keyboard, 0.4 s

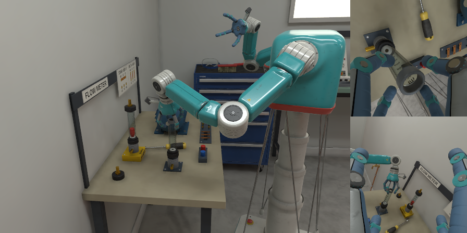R 256 61 1316, -68 7 -73, -67 34 66, 126, tips 0 -73 123, 72 0 123, 0 72 123, -72 0 123. L -23 410 1034, 11 90 42, -45 -33 83, 53, tips 0 32 123, 33 0 123, 0 -35 123, -32 0 123. Base. Camera 628, -1 35 94, 100 2 0

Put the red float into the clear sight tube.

L> d17 r61 w2 k4 e14 j7 x3 thumb 0 -3 0 index -5 0 0 middle 0 4 0 ring 4 0 0
